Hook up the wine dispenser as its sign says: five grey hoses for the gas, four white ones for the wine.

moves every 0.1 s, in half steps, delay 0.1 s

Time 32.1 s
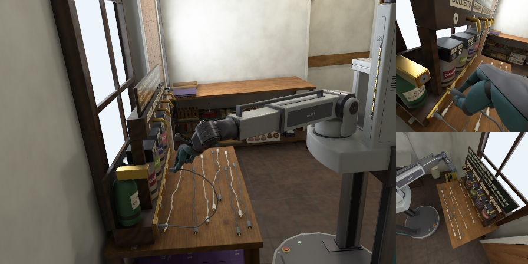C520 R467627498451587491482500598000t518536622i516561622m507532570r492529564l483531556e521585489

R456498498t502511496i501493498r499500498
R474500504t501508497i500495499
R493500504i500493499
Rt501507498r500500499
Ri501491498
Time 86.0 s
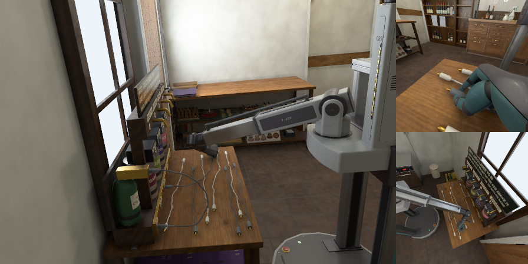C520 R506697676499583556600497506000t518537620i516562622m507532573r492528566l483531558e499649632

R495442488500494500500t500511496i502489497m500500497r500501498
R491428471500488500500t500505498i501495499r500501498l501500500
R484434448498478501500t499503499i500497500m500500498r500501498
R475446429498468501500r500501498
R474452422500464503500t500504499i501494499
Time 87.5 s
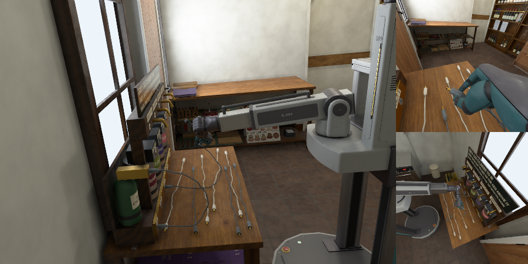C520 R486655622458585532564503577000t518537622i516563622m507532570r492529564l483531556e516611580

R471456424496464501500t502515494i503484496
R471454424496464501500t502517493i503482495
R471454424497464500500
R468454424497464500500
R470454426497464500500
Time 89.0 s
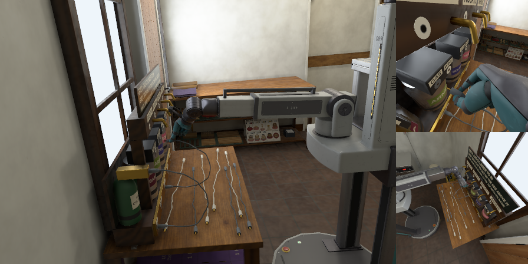C520 R457626572450586489492509599000t519537622i516563622m507532570r492529564l483531556e513583552

hold
hold
hold
hold
hold
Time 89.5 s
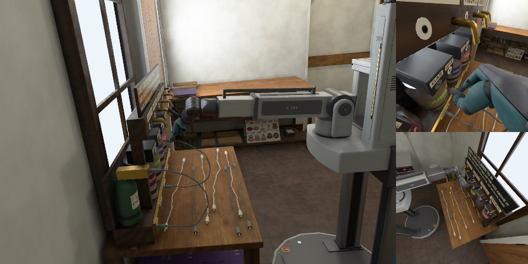C520 R457626572450586489492509599000t519537622i516563622m507532570r492529564l483531556e513583552

hold
hold
R491498502499496498500
R481496503499492496500
R479494503499492493500
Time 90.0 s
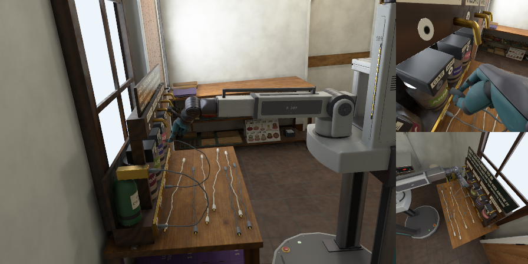C520 R456626572451586487490509599000t519537622i516563622m507532570r492529564l483531556e512583552

R481494503500494494500
R489498502500496497500
hold
R500500500
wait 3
R493502501
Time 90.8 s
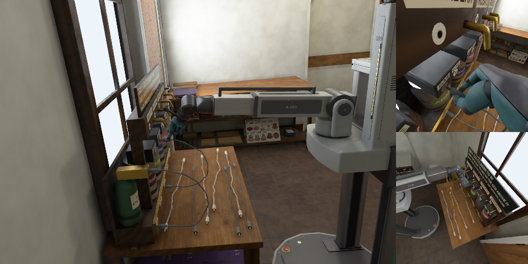C520 R453625572454588485486509599000t519537622i516563622m507532570r492529564l483531556e508581554

R487502501
R487500501
R490500501
hold
Rt501508497i501493498
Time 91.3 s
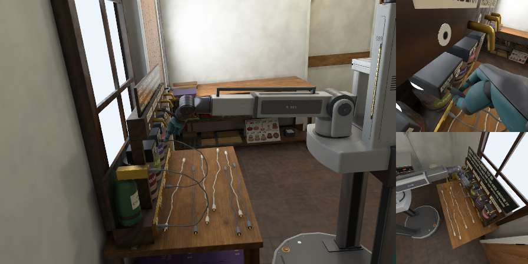C520 R451625572455588485487509599000t519537621i516563622m507532570r492529564l483531556e506581554

Rt501510496i501491498
Rt502512495i502488497
Rt502516493i502483495m500500501
Rt503524488i504474491l500500501
R497498503t503527486i505471489
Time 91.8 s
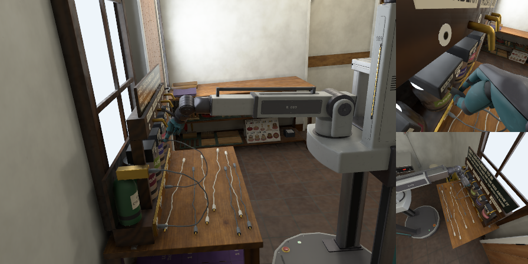C520 R451625572454588485487509599000t519538621i516562622m507532570r492529564l483531556e506581554

Ri505471489
R496500498i502469488m500500499
Rt503524488i503474490l501500500
R497500500t503520490i503479493
R493500501t503523489i504477492
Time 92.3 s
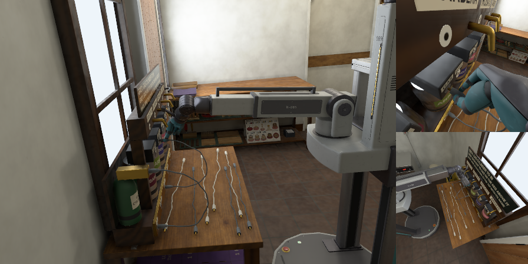C520 R451625572455588485487509599000t519538621i516562622m507532570r492529564l483531557e506581554

R489502499t503526486i505474490
R485502498t504527485i505472489
R482502497
hold
Rt504526486
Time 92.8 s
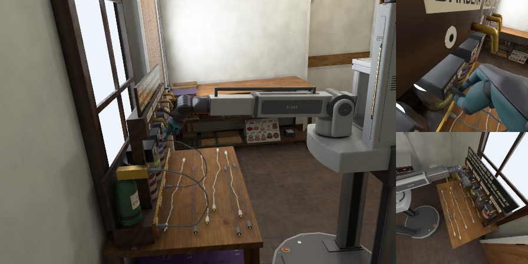C520 R449625572455588486487509599000t519538621i516562622m507532570r492529564l483531556e504581553

R489504499
hold
hold
Rt504525487i505473490
R494504500t502513495i502486497
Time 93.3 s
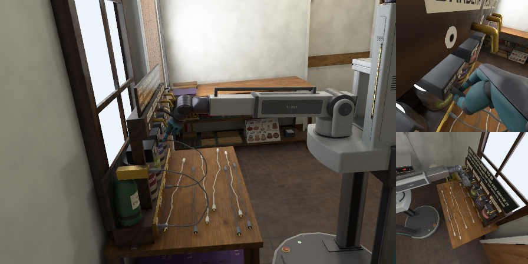C520 R449625572455588486487509599000t519538621i516562622m507532570r492529564l483531556e503581553

R496504501t500499500i500501500r500500499
R497502503r500500501
R500502503r499500500
R503502503t500500499i500501500r499500500
R504502502498502501500t500499500i500501500r500500499
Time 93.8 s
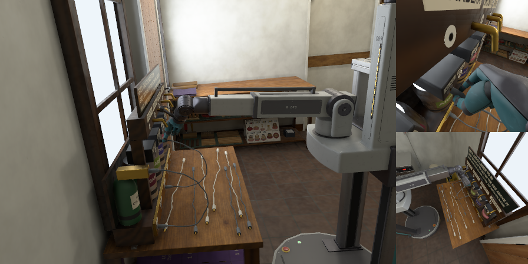C520 R449625572454588485486509599000t519536621i516564622m507532570r492529565l483531556e504581553

R511504501498504510500t500495500i500505500m500500502r500500501l500500502
R520506499500504518500t498489500i500507500m500501507r500500503l500499505
R524506497498506523500t497490500r500499506l499501507
R523506499497506521500t497494501i499502500m499503511r499501509l499501510
R514504501499504514500m499502507
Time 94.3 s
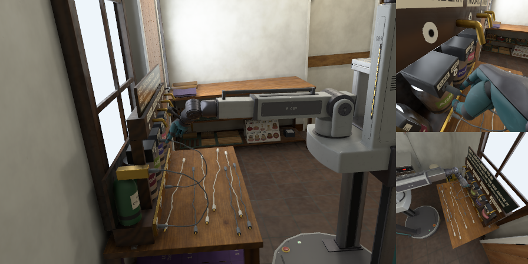C520 R454626572442580486489509599011t517526621i515571623m507533576r492529569l482531562e512585553

Ri500498500m500502506r499502505l500501504
Rm500501503r500501503l500501502
Ri500499500m500501503r500501502l500501502
Rt500503500i500497500m500501504r500501502l500501503
Rt499506499i500494499
R498502501i501494499
